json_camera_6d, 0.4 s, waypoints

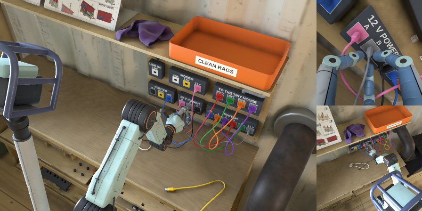R 137 33 1623, 52 -52 68, 81 4 -59, 19, tips 0 -19 146, 15 8 146, -14 8 146. Base. Camera 1298, 0 -72 -70
{"arm": {"position": [0.137, 0.033, 1.623], "rotation": [-0.274, -0.855, -0.439, 0.809, 0.042, -0.586], "gripper": 0.019, "thumb": [0.000, -0.019, 0.146], "index": [0.015, 0.008, 0.146], "middle": [-0.014, 0.008, 0.146]}, "base": [0.000, 0.000, 0.000]}

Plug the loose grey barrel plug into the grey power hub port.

{"arm": {"position": [0.117, 0.074, 1.570], "rotation": [-0.333, -0.830, -0.446, 0.850, -0.060, -0.524], "gripper": 0.031, "thumb": [0.000, -0.022, 0.147], "index": [0.020, 0.011, 0.147], "middle": [-0.022, 0.013, 0.147]}, "base": [-0.001, 0.000, 0.000]}
